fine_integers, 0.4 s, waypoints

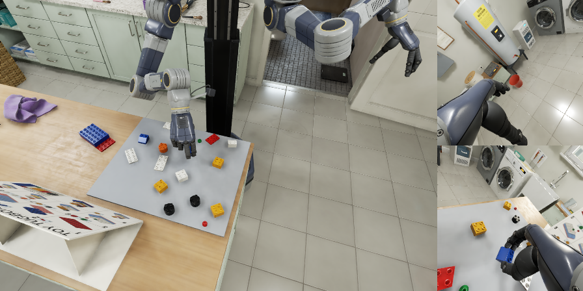R 488 -91 63, 1 1 -100, 98 20 1, 26, tips 15 25 124, 24 66 125, 6 66 125, -10 41 57, -22 41 52. L 242 590 260, 0 0 -100, -62 -78 0, 96, tips 15 12 123, 21 -106 124, 4 -106 125, -13 -107 122, -28 -104 102. Base. Camera 1008 10 702, -65 0 -76, -3 100 2
48775,-9085,6286,19863,24321,164,2601,1485,2481,12424,2363,6568,12532,619,6596,12509,-963,4108,5698,-2161,4116,5180,24161,59012,26037,-29627,10345,-54,9600,1507,1199,12309,2108,-10566,12423,400,-10620,12530,-1252,-10690,12154,-2813,-10438,10221,0,0,0

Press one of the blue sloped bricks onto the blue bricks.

47518,-18779,6247,22434,21972,-82,1172,1704,4835,11721,2171,5349,12214,538,5461,12019,-1059,4250,5560,-2150,4180,5043,24170,59041,26012,-29615,10447,67,9600,1507,1199,12309,2108,-10566,12423,400,-10620,12530,-1252,-10690,12154,-2813,-10438,10221,-5,-24,6
